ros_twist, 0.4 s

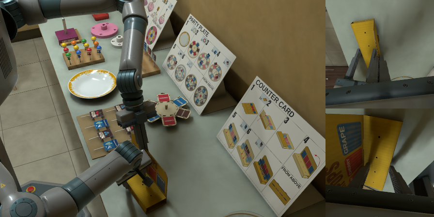R 571 -81 41, -7 40 -92, -73 -65 -23, 60. L 598 -22 128, 21 -28 -94, 75 67 -3, 1. Base. Camera 815 -899 1091, -13 75 -65, 99 16 -1

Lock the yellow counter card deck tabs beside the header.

right_twist: {linear: {x: -0.018, y: -0.015, z: 0.019}, angular: {x: 0.00, y: 0.02, z: 0.00}}
right_gripper: {position: 0.050}
left_twist: {linear: {x: 0.000, y: 0.000, z: 0.006}, angular: {x: 0.01, y: 0.00, z: 0.00}}
left_gripper: {position: 0.000}
cmd_vel: {linear: {x: 0.000, y: 0.000}, angular: {z: 0.000}}
